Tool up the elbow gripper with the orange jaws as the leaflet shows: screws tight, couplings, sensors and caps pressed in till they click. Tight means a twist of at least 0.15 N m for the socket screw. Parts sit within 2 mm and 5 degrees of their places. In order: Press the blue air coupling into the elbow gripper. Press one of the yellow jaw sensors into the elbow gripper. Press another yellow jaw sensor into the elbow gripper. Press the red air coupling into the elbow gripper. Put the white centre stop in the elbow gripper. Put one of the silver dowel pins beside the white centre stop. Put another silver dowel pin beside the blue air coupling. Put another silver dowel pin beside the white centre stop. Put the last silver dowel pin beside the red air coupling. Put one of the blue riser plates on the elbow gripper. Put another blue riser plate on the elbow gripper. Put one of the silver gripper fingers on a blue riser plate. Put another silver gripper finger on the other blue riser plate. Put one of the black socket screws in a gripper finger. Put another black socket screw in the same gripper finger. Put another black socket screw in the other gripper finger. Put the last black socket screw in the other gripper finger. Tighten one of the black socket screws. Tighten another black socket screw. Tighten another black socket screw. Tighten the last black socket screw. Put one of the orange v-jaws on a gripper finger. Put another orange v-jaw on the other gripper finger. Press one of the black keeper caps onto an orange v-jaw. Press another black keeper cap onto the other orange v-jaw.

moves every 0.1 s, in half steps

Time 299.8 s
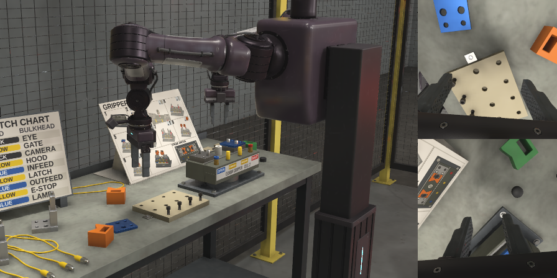C515 R511625790500600500599500513038e580530775 L450633660500600500452500588089e455534592

L485512456500420500500
L485514458500420500500e510510471
L485516458498420500500e509506474
L484516461498422500500
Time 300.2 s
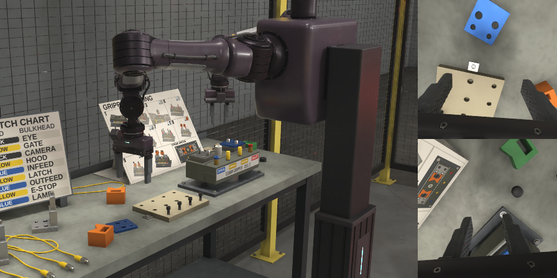C515 R511625790500600500599500513038e580530775 L447636651500600500410501543089e458537584

L485520458500422502500
L485524458500420502500
L485526458500422500500
L486532460500428500500
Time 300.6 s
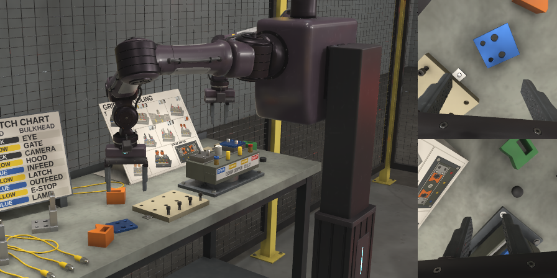C515 R511625790500600500599500513038e580529775 L443642642500600500401500484089e461541577

L487536466500434500500
L490538473500446500500e498508500
L494536481500460500500e497504505
L498530490500474500500
